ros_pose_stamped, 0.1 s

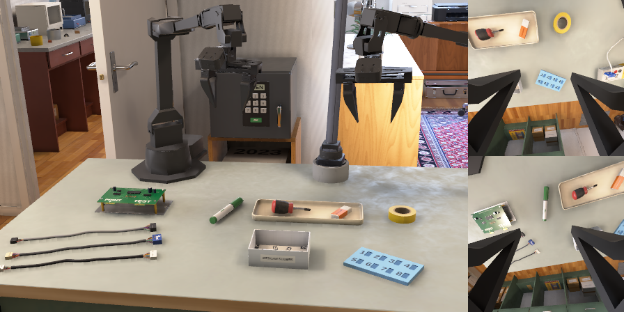R 304 -187 275, 1 -4 -100, 7 100 -4, 66. L 328 144 269, -4 4 -100, 0 100 4, 66. Camera 1546 262 603, -89 -32 -32, -32 95 -3
right_pose: {position: {x: 0.3039, y: -0.1866, z: 0.2754}, orientation: {x: 0.036, y: 0.999, z: -0.022, w: 0.004}}
right_gripper: {position: 0.0660}
left_pose: {position: {x: 0.3277, y: 0.1442, z: 0.2690}, orientation: {x: 0.000, y: -1.000, z: -0.022, w: 0.018}}
left_gripper: {position: 0.0660}

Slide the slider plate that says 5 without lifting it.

left_gripper: {position: 0.0633}
